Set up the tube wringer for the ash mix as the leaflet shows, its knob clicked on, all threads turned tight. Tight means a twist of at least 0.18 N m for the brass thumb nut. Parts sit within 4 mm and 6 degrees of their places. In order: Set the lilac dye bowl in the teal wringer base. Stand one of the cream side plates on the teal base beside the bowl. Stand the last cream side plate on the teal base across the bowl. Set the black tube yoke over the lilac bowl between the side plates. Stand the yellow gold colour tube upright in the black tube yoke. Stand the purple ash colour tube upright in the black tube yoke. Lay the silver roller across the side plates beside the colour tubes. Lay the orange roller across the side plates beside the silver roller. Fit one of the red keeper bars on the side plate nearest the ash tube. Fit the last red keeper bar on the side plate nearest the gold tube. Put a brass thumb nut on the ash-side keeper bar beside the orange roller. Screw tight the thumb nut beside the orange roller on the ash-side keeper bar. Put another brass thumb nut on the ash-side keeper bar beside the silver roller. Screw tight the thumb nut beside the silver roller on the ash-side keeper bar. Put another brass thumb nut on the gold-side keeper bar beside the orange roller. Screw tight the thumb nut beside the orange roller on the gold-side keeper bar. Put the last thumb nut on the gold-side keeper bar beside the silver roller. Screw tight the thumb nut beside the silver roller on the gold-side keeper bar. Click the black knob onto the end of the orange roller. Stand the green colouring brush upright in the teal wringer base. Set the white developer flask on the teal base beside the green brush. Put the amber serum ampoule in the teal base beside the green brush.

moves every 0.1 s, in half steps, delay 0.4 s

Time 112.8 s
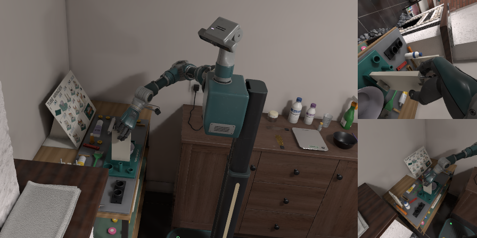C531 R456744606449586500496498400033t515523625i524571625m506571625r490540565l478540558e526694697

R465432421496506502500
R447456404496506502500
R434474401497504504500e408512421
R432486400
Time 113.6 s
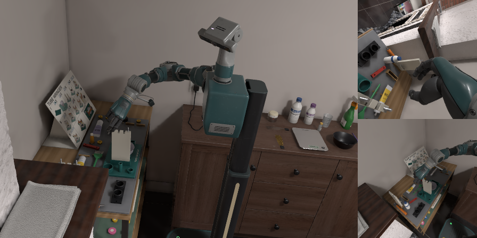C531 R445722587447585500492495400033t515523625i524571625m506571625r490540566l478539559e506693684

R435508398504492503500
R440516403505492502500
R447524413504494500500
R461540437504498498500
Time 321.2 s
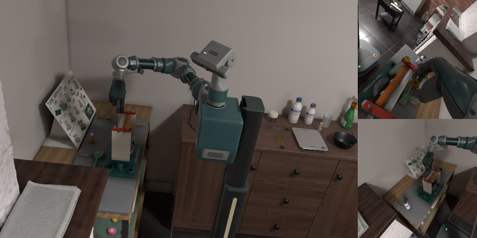C531 R451720623497600501513501401018t515530624i524563625m506563625r490543556l478542551e522683678

R501526488
R503514496
hold
hold
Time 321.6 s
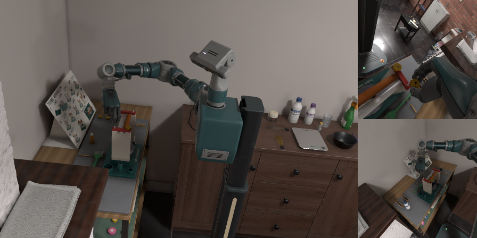C531 R448723606499600499540499408018t515530624i524563625m506563625r490543556l478542551e505685668

hold
hold
R502500499
hold
R502500499
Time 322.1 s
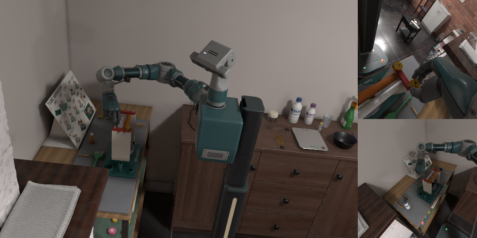C531 R448726606499600499540499409018t515530624i524563625m506563625r490543556l478542551e504686667

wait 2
R504500498
R506502499
R507506501t501512497i498493498
R506510499
R504510498
R501510497
R501510497
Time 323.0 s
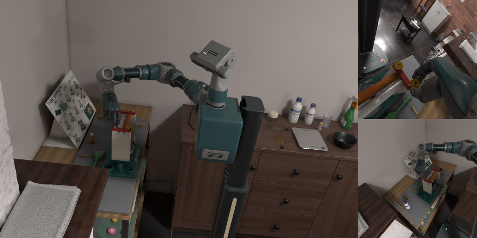C531 R448727606499600499540499409018t515530624i524563625m506563625r490543556l478542551e504687667

R501512497
R502508499
R502504499
Rt500510497i499494498m501495498
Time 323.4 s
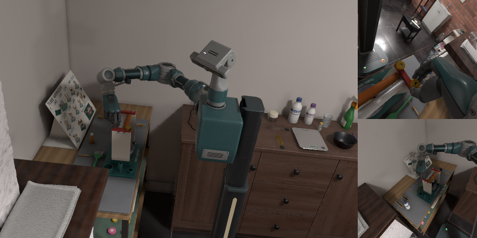C531 R448728607499600499540499409018t515530624i523563625m506562625r490543556l478542551e504687668

Rt500508498i500495498m501496498
Rt500509498m500495498
R502498499501508502500t500511497i499494498m500494498
R504496498503522501500t500512497
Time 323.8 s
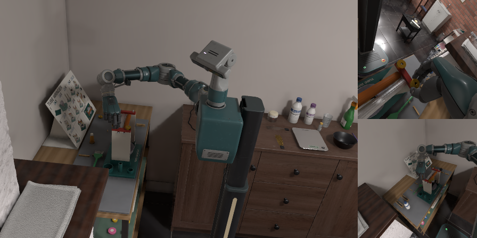C531 R448731607499600499540499409018t515530624i523563625m506562625r490543556l478542551e505688668

R504496498502550499500
R504498498502582499500t501512497
R504498498503602501500e576486544
R504498498501604502500
R503498496499600503500
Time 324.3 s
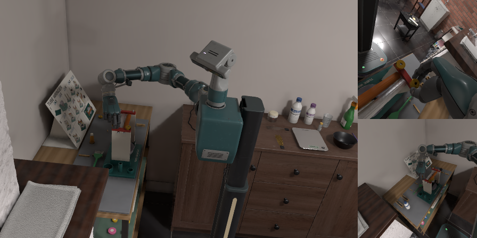C531 R448730607499600500534500406019t514530624i524563625m507563625r490543556l478542551e506688669

R503498496499594503500
R504498496501590502500
R504498496500588500500
R504498494500588500500
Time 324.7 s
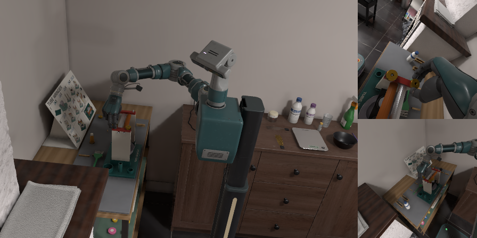C531 R448730607500600501470501405019t514529624i523563625m507563625r490543556l478542551e519686676

R502500495501592502500
R502500495503598501500t503512496m499493497
R502500495503604501500
R502500495503610501500e410498456
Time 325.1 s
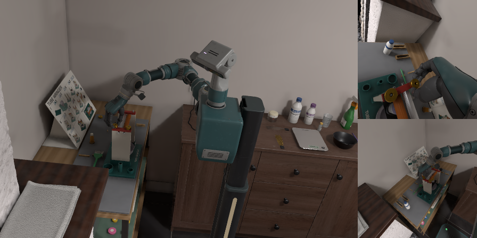C531 R449730607500600500418500443019t514530624i523563625m507563625r490543556l478542551e526685679

R503498496503612501500
R503498496502612499500e405496432
R502498495502612499500
R502500495502612499500
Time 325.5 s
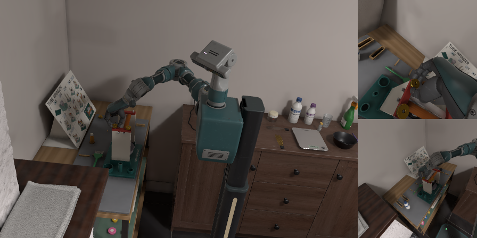C531 R449731606500600499400500509018t515530624i523563625m506563625r490543556l478542551e517686675

R503500496504612498500
R502496499504614498500e450396431
R502496499504604498500e465418439
R502496499502564499500
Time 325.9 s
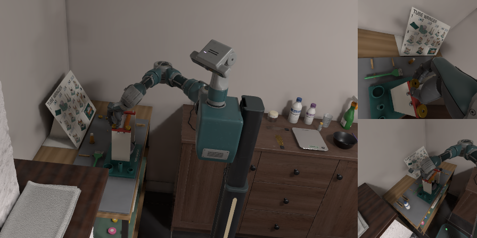C531 R448731606499600498437501578018t515529624i523563625m506562625r490543556l478542551e498685662

R502496499502524499500
hold
hold
hold
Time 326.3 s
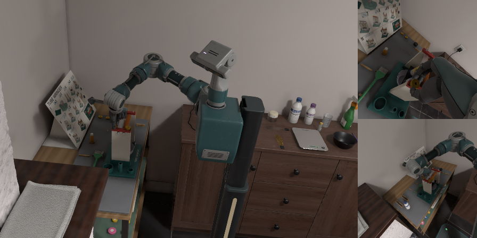C531 R448731606499600500510501599018t515529624i523563625m506562625r490543556l478542551e487669649

R502498495500496500500t501508498i499496499m500496498e501488497
R502496495500490500500t500502500i500499500m500499500e503478496
R502496495500476500500t500499500i500501500m500501500
R503498496500458500500t500499500i500501500m500501500
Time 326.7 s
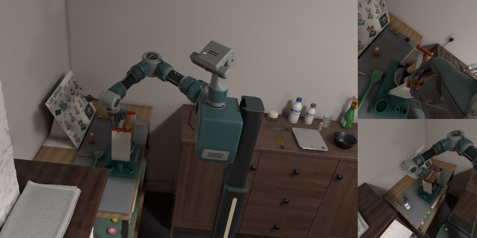C531 R448731606499600500520500598018t515529624i523563625m506562625r490543556l478542551e486668647

R504498498499428498500t500498500i500502500m500502500
R504498500499402498500t500498500i500503500m500503500e542488548
R504498500500392500500t500497500
R504498500500390500500t500499500i500501500
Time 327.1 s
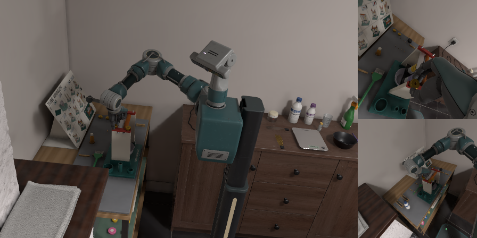C531 R448731605500600500515500599020t515528624i523564625m506563625r490543556l478542551e486665647

R504500498500388500500e583508577
R504500498499388498500m500501500
R504498498499388498500t500499500i500501500m500502500r500498504l500498504
R503498501499390498500
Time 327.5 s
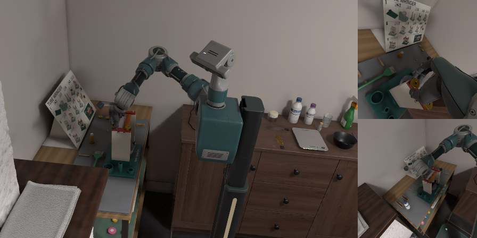C531 R449731605500600500451500587026t515526624i523567625m506567625r490543556l478542551e494664656

R500498500498400501500r500499504e582524548
R500498500498410501500r500500503l501499502
R499500498497416499500r500499504l501499503
R500500500497418499500i500501500r500499504l501499504
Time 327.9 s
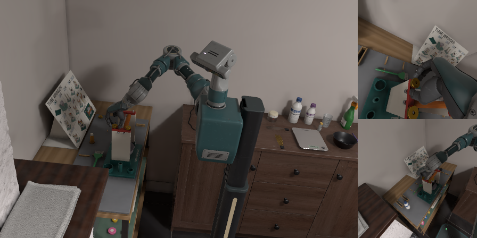C531 R449731606501600500403501525027t515525624i523568625m506568625r490542557l478541552e512667671

R500498500497422499500l500500503
R500498500500422500500r500500502
R499498498500418500500e474530493
R501498497500412500500
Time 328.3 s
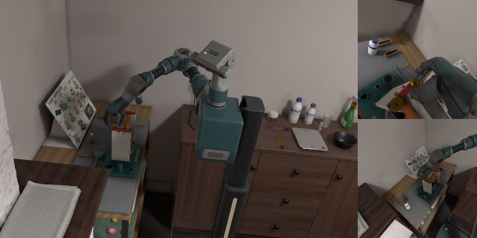C531 R449730606500600501409500459029t515525624i523568625m506569625r490541562l479539556e525671678

R501502497499404498500
R501500497497394499500
R500500496497388499500
R500498496500386500500
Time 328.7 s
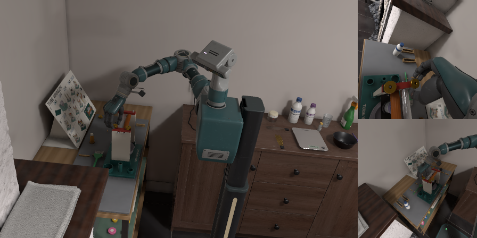C531 R448730606500600501446500416029t515525624i523569625m506569625r490540565l478539559e523674677

R500498496500388500500
R503498496500388500500e422492434
R504500498502388499500
R503498496503388501500e437488433
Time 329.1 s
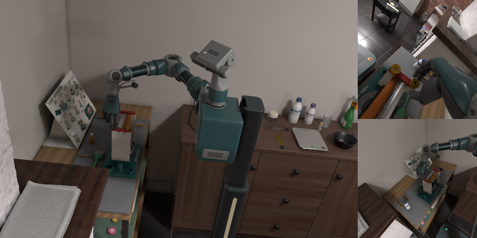C531 R448730606500600500516500401029t515525624i523569625m506569625r490540565l478539559e510678671

R503500496503388501500e447470435
R501498497503388501500e459436436
R502498499503388501500e470426441
R502498499502392499500e482444455
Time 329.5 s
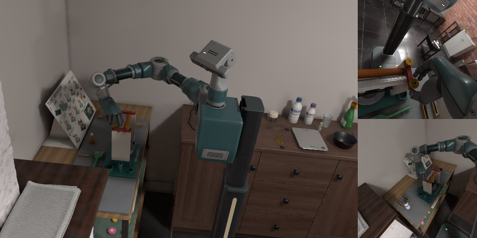C531 R448730606500600499582500443029t515525624i523569625m506569625r490540565l478539559e494678658

R504498498502428499500
R502498499
R502500499500496500500
R502500499
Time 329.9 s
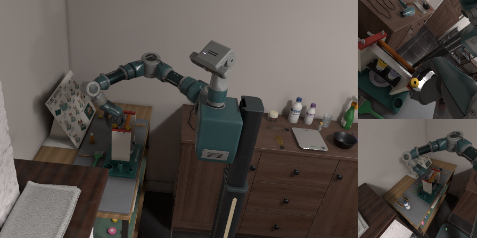C531 R448731605499600499598501520029t515525624i523569625m506569625r490540565l478539559e485668646

Rt500501500i500498500m500498500
Rt500504500i500496500m500495500
R502500499500502500500i500496500
R502500499500504500500t500504500i500496500m500495500
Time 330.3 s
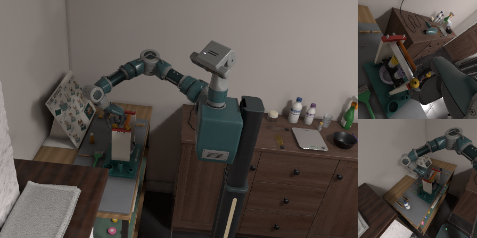C531 R448731606500600500587500550029t515525624i523569625m506569625r490540565l478539559e484665643

R502500499500508500500t500503500i500495500m501500500
R502500499501512502500t500504500i501500500
R502500499501518502500t500503499i500499499m500497498
R501500497500530500500t501507498i499497499m499494498r500500498l501500498
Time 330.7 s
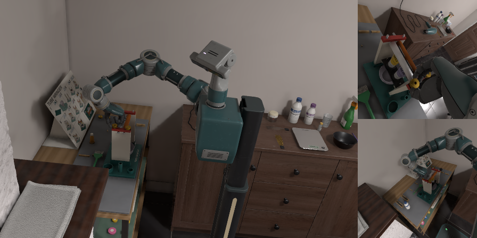C531 R448731606500600500587500549022t515528624i523566625m506565626r490540565l478539559e484665643

R502500499500546500500i499495499r500500497e505506509
R502500499500572500500t502507498l501501497
R502498499501594502500t502507498m500494498r500500497e522510534
R501500502501606502500r500500497l500500498
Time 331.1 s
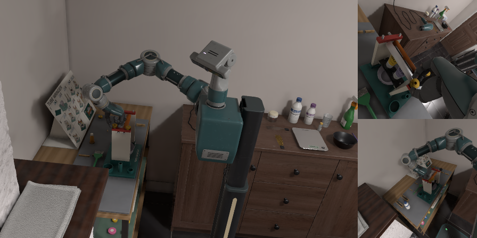C531 R448731606500600500592500540020t514529624i524565625m506565625r490540565l478539559e484665644

R503498501501610502500t502509498i499495499l500500498e544504556
R504498500498610501500t502510497m500494498r499500497l500500498
R504500498499610503500t502511497i499494498l500501498e565500566
R502500499501610502500r500501497l500501498
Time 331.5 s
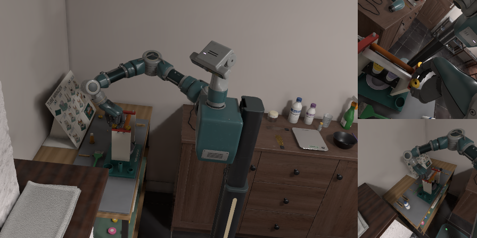C531 R448731606500600500599500485019t515530624i524564625m506564625r491540562l479540556e487667648

R504498498501610502500r500501498l500501498e579500563
R504498498501610502500
R504498498499608503500e583492550
R505498497499600503500r500501499l500501499
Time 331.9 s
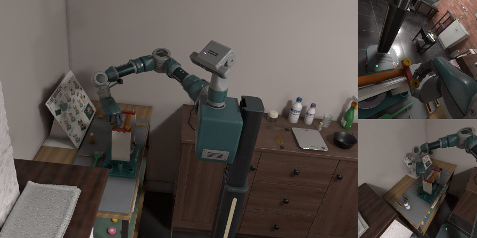C531 R448731606500600500558500419018t515530624i524564625m506563625r490540559l479540553e498668660

R505498497502594504500
R504498496501586502500e546476515
R504498496501576502500r499502499
R504500496501570502500e521494507
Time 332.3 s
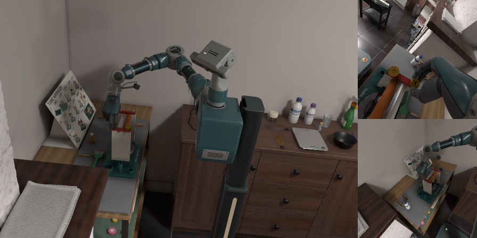C531 R448731607500600500484500401018t515530624i524564625m506563625r490541557l478541552e514667672

R506500495503570501500e514516511
R504500496503572501500e503532510
R504500496501572502500e490532503
R503500496501578502500e477534498
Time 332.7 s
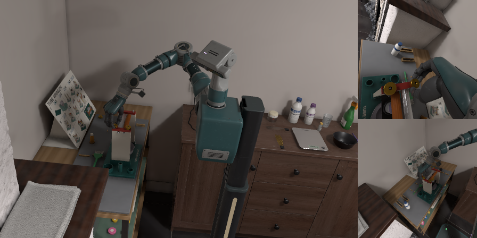C531 R448731606500600500432500427018t515530624i524564625m506563625r490543556l478542551e524662675

R503500496502592499500
R502500495502604499500
R502500495503610501500
R502500495503610501500
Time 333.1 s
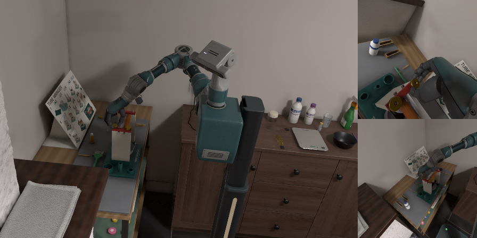C531 R449731606500600500405500470018t515530624i524564625m506563625r489543555l478542551e524667677

R503500496503610501500e408478423
R503500496503612501500
R503500496504612498500e426480421
R503500496504610498500e440466421
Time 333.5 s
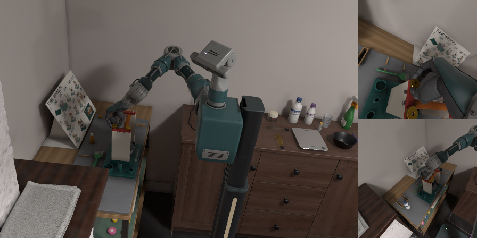C531 R449731606500600499409500542018t515530624i524564625m506563625r489543555l478542551e511667670

R501500497502610499500e454454422
R501498497502598499500e468462438
R503498496502558499500
hold
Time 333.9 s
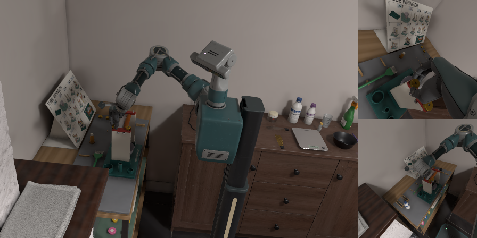C531 R449731606499600499466501594018t515530624i524563625m506563625r489543555l478542551e494663655

Rt503508498i499496499m500495498
Rt503507498i499497499
Rm500496499
Rt501505499i500497499m500497499
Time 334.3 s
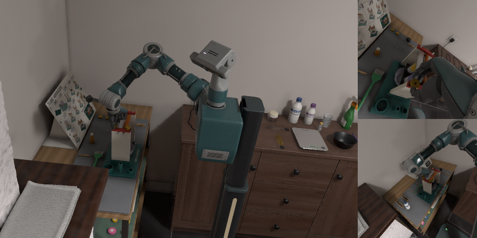C531 R448731605499600500520500598018t515530624i524563625m506563625r489543555l478542551e487656643

R501498497499496498500t500501500i500499500m500499500
R501498497499488498500t499499500i500501500m500501500
R503498496499472498500t500499500m500502500
R503498496500452500500t500498500i500502500m500502500
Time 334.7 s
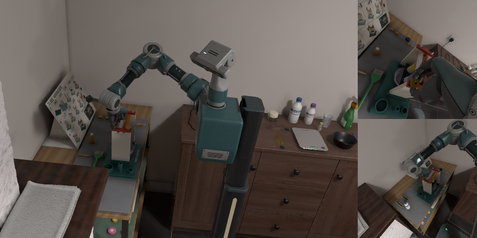C531 R449731605500600500520500598019t516530624i524564625m506563625r489543555l478542551e487656643

R504500498500424500500t500498500i500502500m500503500e527490531
R504500498500400500500t500498500i500503500
R504498500497390499500i500501500e559492564
R504498500497390499500
